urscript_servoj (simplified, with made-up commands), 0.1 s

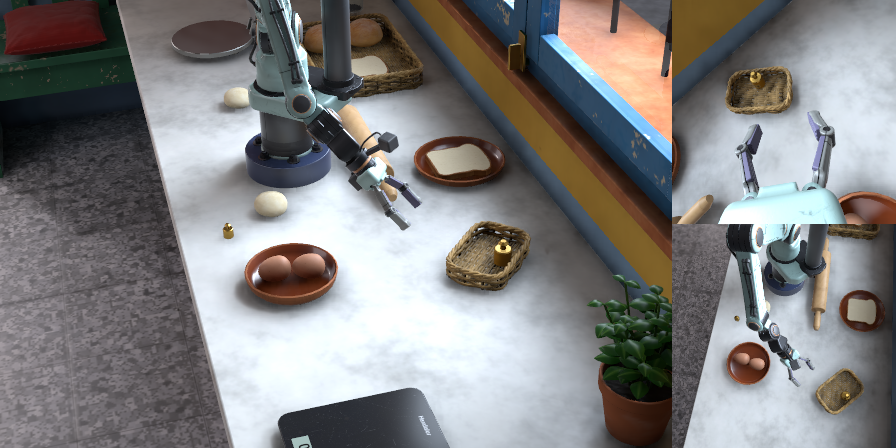R joints -26 41 18 119 -28 -1 121, 208 377 123, -14 69 -71, 98 20 0, 60. Camera 1598 1101 1137, -71 -44 -55, -51 86 -4
servoj([-0.4618, 0.7190, 0.3073, 2.0684, -0.4885, -0.0101, 2.1144])
rq_move(89)

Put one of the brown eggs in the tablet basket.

servoj([-0.2956, 0.7256, 0.2324, 2.0355, -0.6305, 0.1989, 1.9243])
